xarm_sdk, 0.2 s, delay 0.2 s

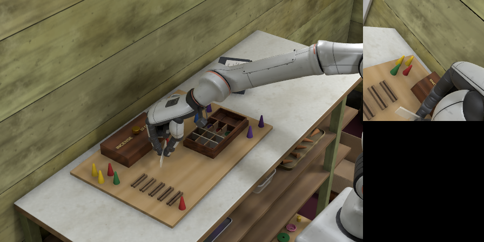R 586 283 75, 9 3 -100, 88 47 9, 0, tips 21 56 176, 23 75 178, 9 63 91, -14 61 81, -31 59 73. Camera -393 1241 1182, 55 -59 -59, -74 -68 -2
arm.set_servo_cartesian([585.7, 283.3, 75.1, 174.9, 1.0, 117.9])
arm.set_gripper_position(0)
arm.move_thumb(21.3, 56.3, 176.4)
arm.move_index(23.4, 74.9, 178.0)
arm.move_middle(9.4, 63.4, 90.6)
arm.move_ring(-14.3, 60.7, 80.7)
arm.move_little(-31.2, 59.2, 73.3)

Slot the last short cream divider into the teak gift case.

arm.set_servo_cartesian([581.0, 238.4, 77.7, 175.2, 0.8, 130.8])
arm.move_thumb(22.5, 69.8, 172.1)
arm.move_index(25.7, 60.8, 172.8)
arm.move_middle(9.4, 64.4, 89.6)
arm.move_ring(-14.3, 61.7, 78.7)
arm.move_little(-31.2, 59.2, 72.3)
